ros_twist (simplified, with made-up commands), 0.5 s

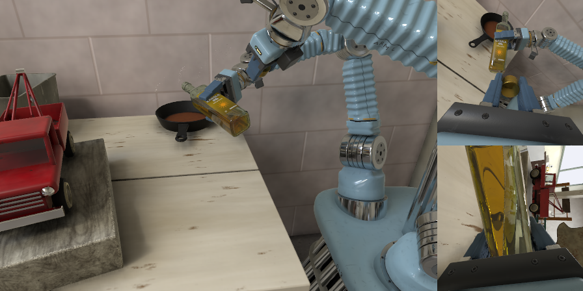R 561 -147 841, 62 69 -36, 21 29 93, 66. L 447 31 990, 17 -75 -64, -82 -47 33, 31. Camera 539 637 1132, -1 -88 -47, -100 1 -1

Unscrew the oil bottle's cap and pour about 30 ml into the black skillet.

right_twist: {linear: {x: -0.001, y: 0.000, z: -0.001}, angular: {x: 0.01, y: 0.00, z: 0.00}}
right_gripper: {position: 0.056}
left_twist: {linear: {x: 0.000, y: 0.000, z: 0.000}, angular: {x: 0.00, y: 0.00, z: 0.00}}
left_gripper: {position: 0.000}
